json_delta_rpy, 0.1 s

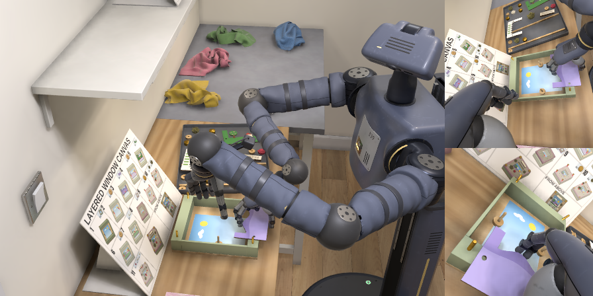R 430 9 58, 0 1 -100, 96 -29 0, 77, tips 16 0 124, 23 91 125, 6 91 125, -10 40 66, -21 39 60. L 561 187 311, -17 20 -97, -19 95 23, 96, tips 15 12 123, 21 -106 124, 4 -106 125, -13 -107 122, -28 -104 102. Base. Camera 653 1139 1165, -9 -81 -59, -99 13 -2

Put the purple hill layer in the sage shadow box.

{"right": {"grip": 0.69, "thumb": {"thumb_x": 0.0, "thumb_y": 0.9, "thumb_z": -0.1}, "index": {"index_x": 0.0, "index_y": -1.9, "index_z": 0.0}, "middle": {"middle_x": 0.0, "middle_y": -1.9, "middle_z": 0.0}}}
